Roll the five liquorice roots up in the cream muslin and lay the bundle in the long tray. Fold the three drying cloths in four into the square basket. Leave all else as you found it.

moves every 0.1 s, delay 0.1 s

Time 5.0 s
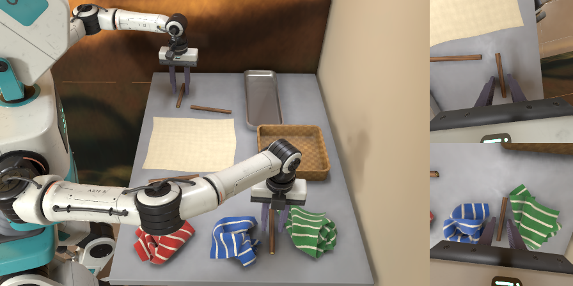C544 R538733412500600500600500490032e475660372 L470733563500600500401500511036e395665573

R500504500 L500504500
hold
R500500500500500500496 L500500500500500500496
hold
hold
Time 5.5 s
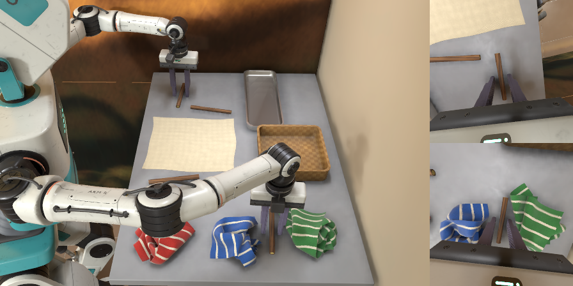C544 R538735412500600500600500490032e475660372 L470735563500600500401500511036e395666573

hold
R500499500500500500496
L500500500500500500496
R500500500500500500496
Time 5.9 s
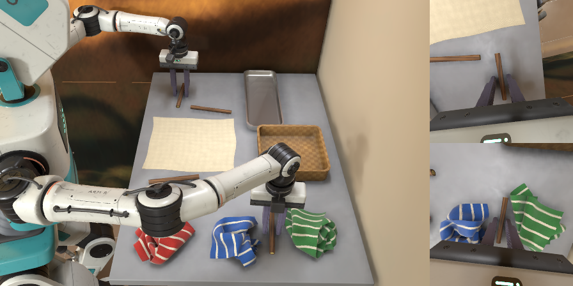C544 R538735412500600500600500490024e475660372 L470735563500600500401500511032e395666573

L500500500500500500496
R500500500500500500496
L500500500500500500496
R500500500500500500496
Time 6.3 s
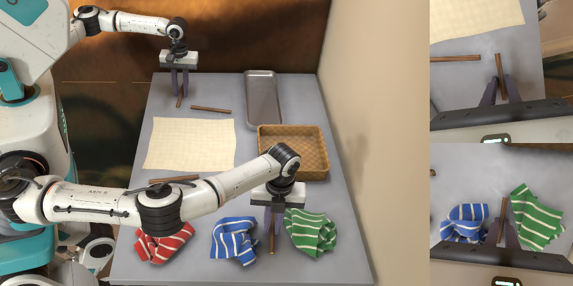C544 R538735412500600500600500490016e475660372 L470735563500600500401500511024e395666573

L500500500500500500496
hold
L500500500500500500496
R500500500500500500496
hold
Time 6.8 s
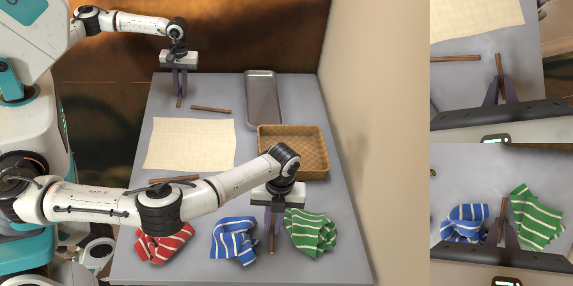C544 R538735412500600500600500490014e475660372 L470735563500600500401500511014e395666573

hold
L500500500500500500496
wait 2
R500493500
R499485501
R499479501
R499477501500499500500e498485502
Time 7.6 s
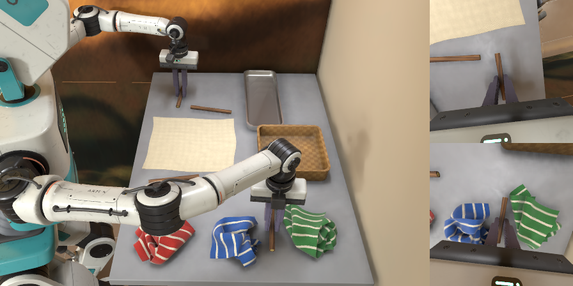C544 R538730412500600500600500490014e474659372 L470735563500600500401500511014e395666573

R497477504e499486503
R495478507
R493483511
R490488515
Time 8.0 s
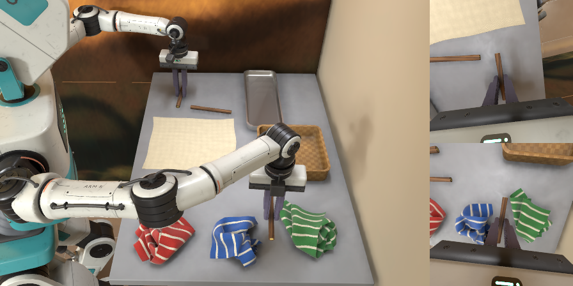C544 R536721415500600500600500491014e474653373 L470735563500600500401500511014e395666573

R487494521499499500500
R486497525
R484498528
R481498531501499501500
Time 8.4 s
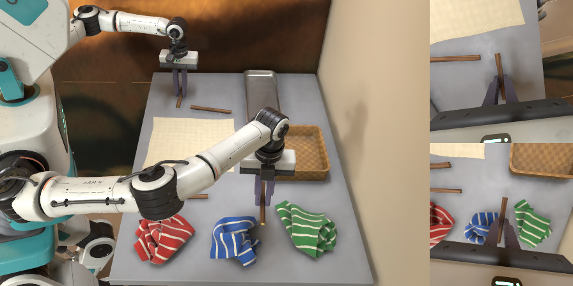C544 R531718424500600499600500492014e474651375 L470735563500600500401500511014e395666573

R479499534
R478499537
R477499539
R476499540e499493520
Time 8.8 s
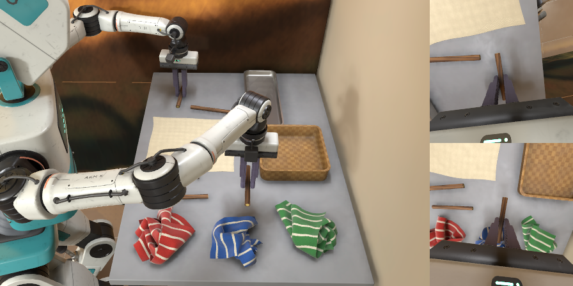C544 R521718440500600500600500493014e474650381 L470735563500600500401500511014e395666573

R476500541500499500500
R475500542
R475500542
R475500542501499500500
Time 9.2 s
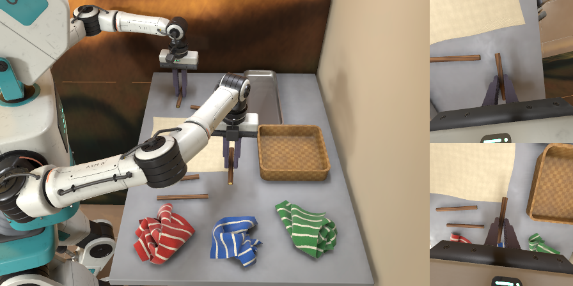C544 R511717458500600499600500494014e474647392 L470735563500600500401500511014e395666573

R476502541
R476505540
R477508539
R478511538
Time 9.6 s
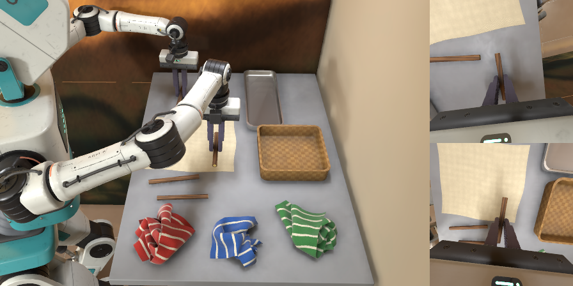C544 R499719478499600500600501495014e472648409 L470735563500600500401500511014e395666573

R480514535
R481516532500499500500
R483516529
R485516526
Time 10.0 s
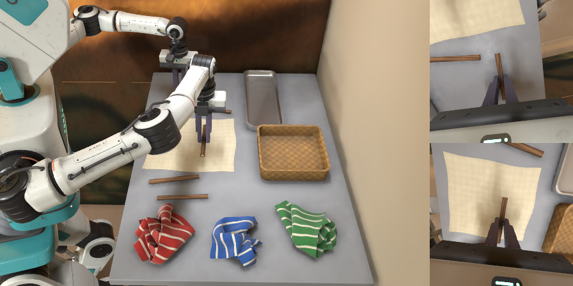C544 R491725491499600500600501496014e469652419 L470735563500600500401500511014e395666573

R487514522
R490513517
R495511509
R498509503
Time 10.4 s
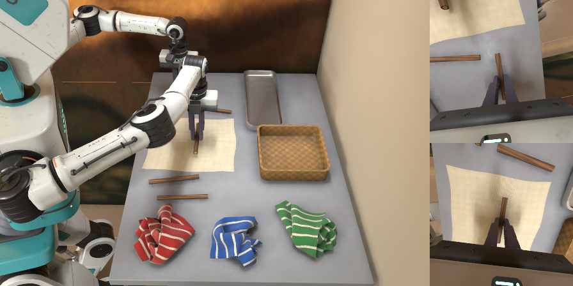C544 R486731500499600500600501496014e466656428 L470735563500600500401500511014e395666573

R500508500
R500506500
R501503500
hold
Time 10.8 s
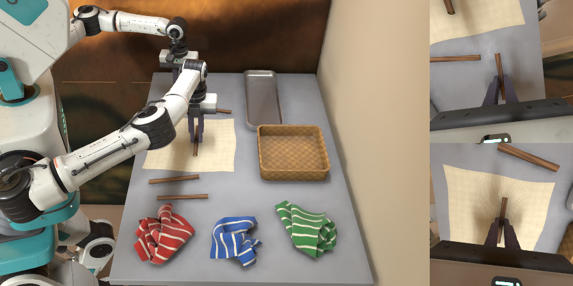C544 R486734500499600500600501495014e466658429 L470735563500600500401500511014e395666573

hold
hold
R499500500500500499510
hold
R501496499
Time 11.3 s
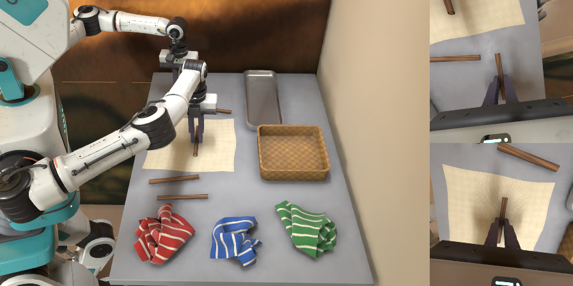C544 R486734500500600500600500496014e466658429 L470735563500600500401500511014e395666573

R501492499500499500511 L500500500500499500500
R500487499
R499484498500499500500 L500499500
R499482496500498501500 L500497499
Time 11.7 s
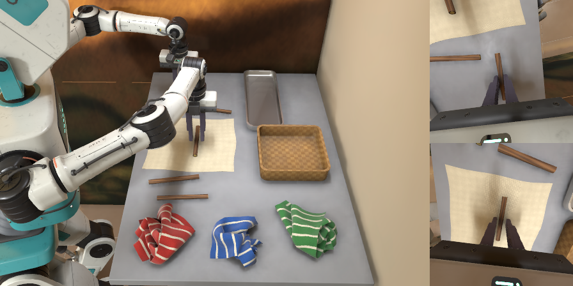C544 R486731500500600500600500496025e465656428 L470735563500600500401500510014e395666573

R499482495500496501500e500488495 L501493499
R499485491500495500500e502487491 L502488498500499500500
R499489487500494500503 L502484498
R498494483500492500500 L503482496
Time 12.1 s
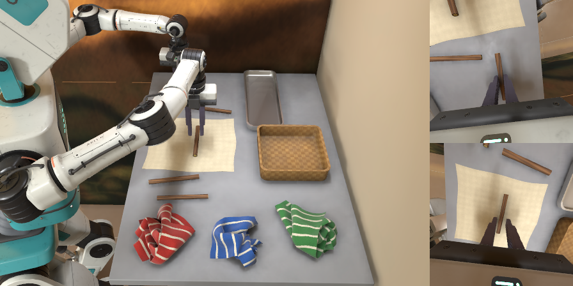C544 R486724497500600500600500502025e466651425 L470732563500600500400500510014e396665573

R497497481500490500500 L504482494
R497499479500489500500 L504486492
R497499476499488501500 L505491489500499500500
R497499474499487501500 L506496486
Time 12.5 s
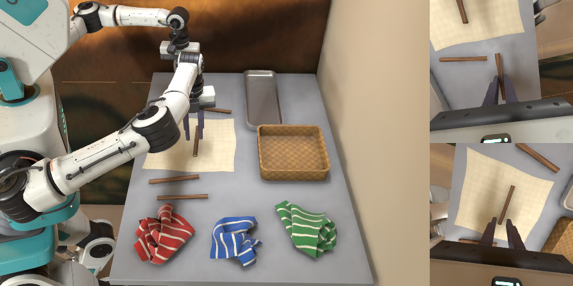C544 R484722489500600501599499516028e469648416 L471725560500600500400500509014e397662572

R496499473500486500500 L506499484
R496499472500485500500 L507500482
R496499471500484501503 L508500480500499500500
R496499470499483501500 L509500478
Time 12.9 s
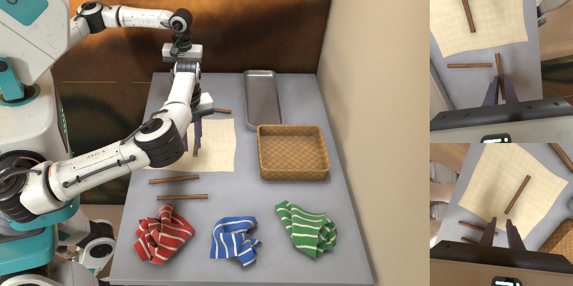C544 R483721477500600501593499537028e472647403 L474723553500600500400500508014e401661570

R496499469499483500500 L509500477
R495500470499483500500 L509500476
R496500470500482501500 L510500474500499499500
R496500471500482501500e499500472 L510500474
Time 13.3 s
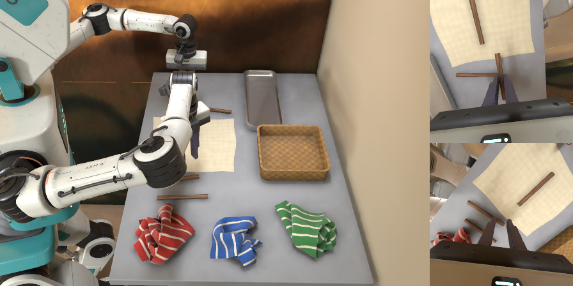C544 R481721464500600500580499560031e474647390 L478723543500600500400500507014e407661566

R496500472499482500500e498500474 L510500473
R496500475499482500500e497500476 L510500473
R496501476499482501503 L510500473500499500500
R497503478499482501500 L510500473
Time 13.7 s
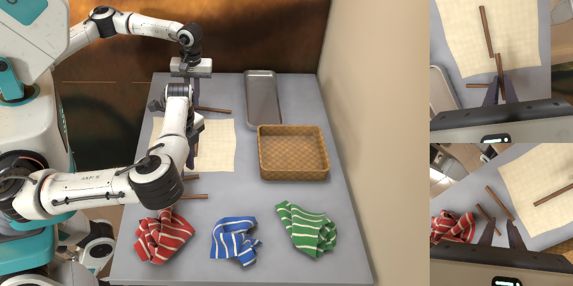C544 R479721451500600500558499582031e472647375 L483724530500600500400500506014e415661559

R497504481500483500500 L510500473
R498505484500483500500 L510501474
R498505487499484500500 L510502475
R499506493499485500500 L509504476
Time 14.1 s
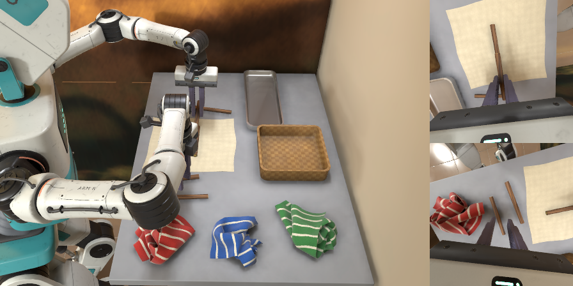C544 R478723443500600501537499593034e472649369 L487724519500600500400500506014e420660553

R500507498500485501500 L509506477500499500500
R500508500500486501500 L508507478
R500508500500487500500 L508508479
R500508500500489500500 L507509482
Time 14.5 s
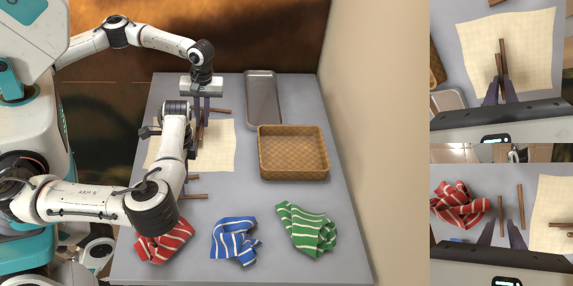C544 R478726442500600500515500599034e472652367 L491726509500600500400500505014e426662546

R500508500500490500500 L506509484
R500509500500491500500 L505509486
R500508500500493500500 L504508489500499499500
R500509500 L502508494e503501496
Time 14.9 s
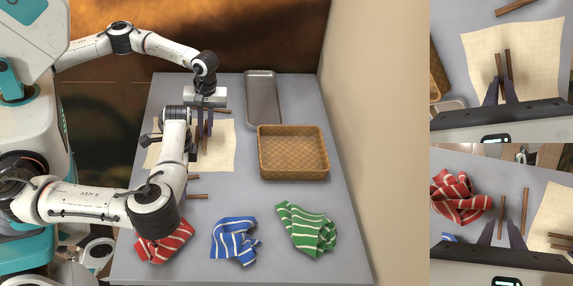C544 R477729442500600500499500600034e472654367 L493730502500600500400500505014e429664540

R500510501500499500500 L501508498e500499499
R500510500e501501501 L500507500e500502499
R500508500 L500506500
R500504500
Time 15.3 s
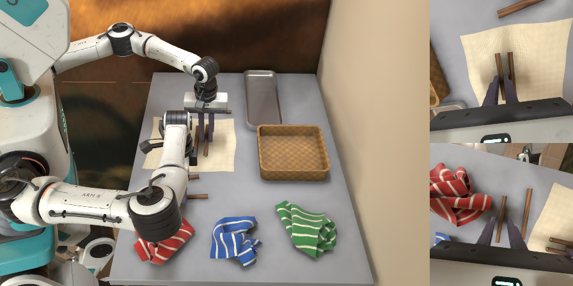C544 R478734441500600500496500600034e473656368 L494734500500600500400500504014e430665539

R500502500
hold
hold
L500500500500500501510
L500500500500500501506
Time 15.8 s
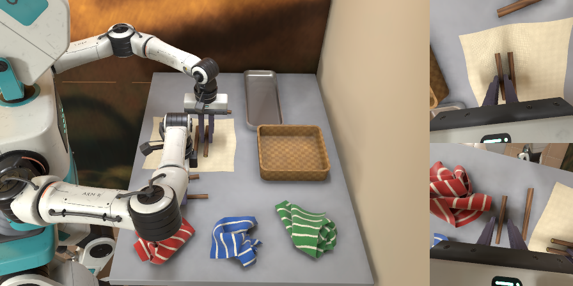C544 R478735442500600500496500600034e473656368 L494734500500600500400500504014e430665540

hold
hold
L500499501
L500496501
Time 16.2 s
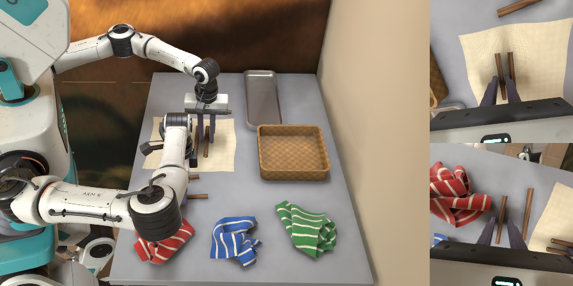C544 R478735442500600500496500600034e473656368 L494734500500600500400500504020e430665539

L500491501
L500486501500499499500
L500484502500498499500
L500483504500497500500
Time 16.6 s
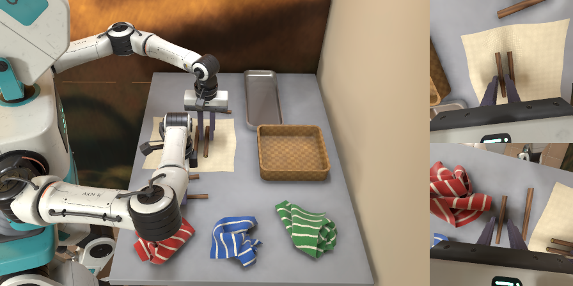C544 R478735442500600500496500600034e473656368 L494731500500600500400500503020e430663540

L501485507500496501503
L501488511500494500500
L501492514500492500504
L501496517500491500500
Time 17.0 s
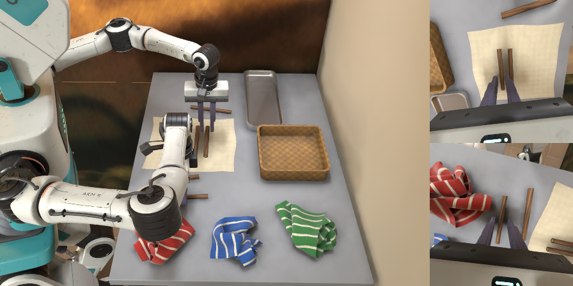C544 R478735442500600500496500600034e473656368 L494724504500600500400500497023e429660541

L502499519500489500500
L502499521500488500500
L502499523500487500503
L502499524500485500500
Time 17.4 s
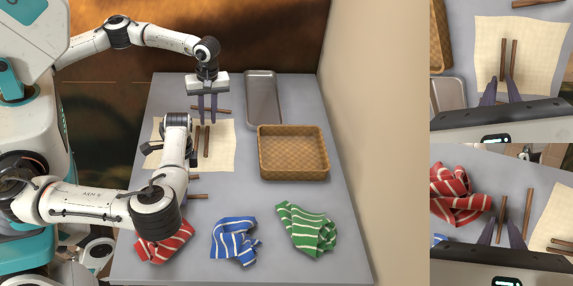C544 R478735442500600500496500600034e473656368 L495723512500600500402500481024e427660544

L502499524500484500500
L502499525500484500500
L502499525500484500500
L502499525501483500500
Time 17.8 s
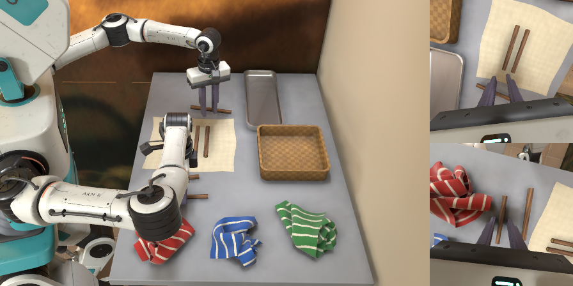C544 R478735442500600500496500600034e473656368 L496722522500600500409500458027e425660547

L502500523501482500504
L501500521500482500500
L501501521500483500505
L501501519500483500500
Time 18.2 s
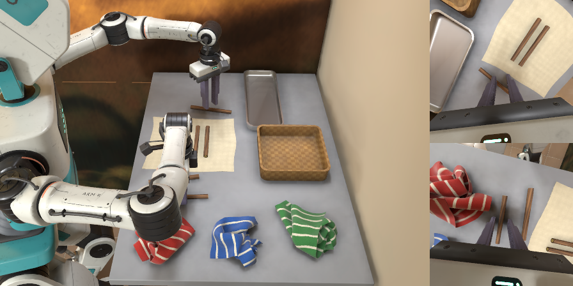C544 R478735442500600500496500600034e473656368 L497722533500600500423500436027e423660549

L502502516500483500507
L502503513501483500500
L501505508501484500500
L500506503500485500500
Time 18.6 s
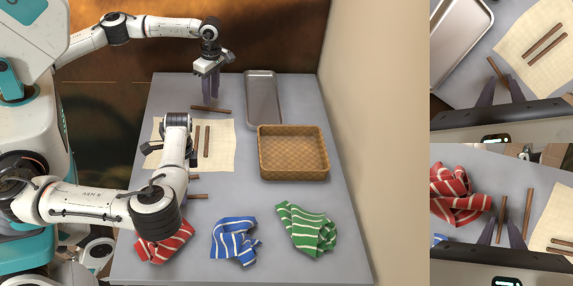C544 R478735442500600500496500600034e473656368 L497723540500600500443500418034e423660550

L500507501500486500500
L500507500500486500500
L500508500500487500500
L500508500500489500500
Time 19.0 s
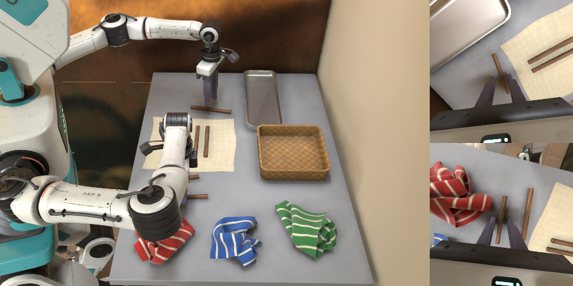C544 R478735442500600500496500600034e473656368 L497726541500600500463500407034e423662550

L500508500501491500500
L500509500501492500500
L500509500500495500500
L500510500
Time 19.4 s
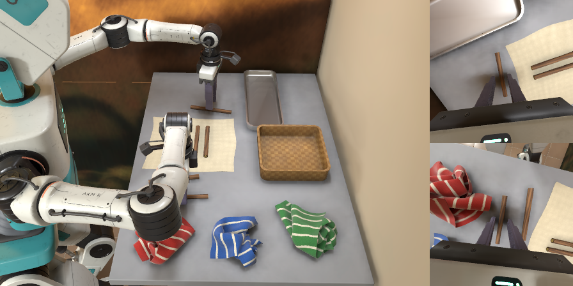C544 R478735442500600500496500600034e473656368 L497730541500600500477500403034e423663550

L500510500
L500509500
L500507500
hold
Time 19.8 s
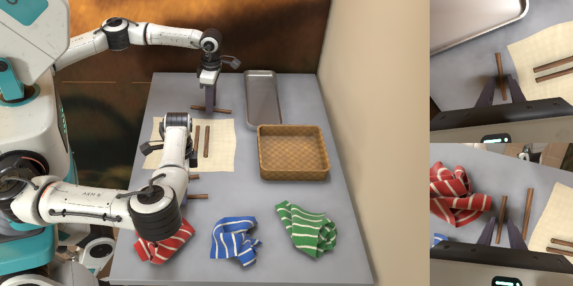C544 R478735442500600500496500600034e473656368 L497734541500600500479500402034e423665550

hold
R500500500500500500496 L500499500500499499496
hold
L500500500500500500500
